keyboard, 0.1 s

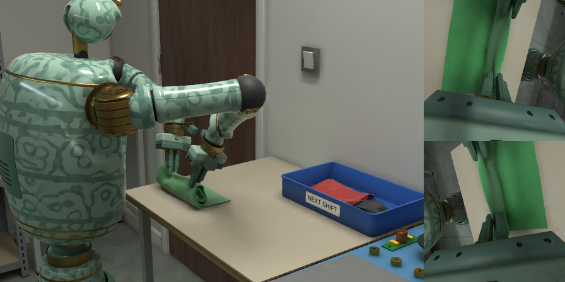R -66 623 1665, -42 90 12, 80 30 52, 8. L -141 626 1778, -6 90 -43, -80 -30 -52, 9. Base. Camera 1491, -1 28 96, 100 2 0

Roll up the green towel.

R> d11 f3 w8 k3 j4 x4 L> d11 f3 w7 k3 j4 x4
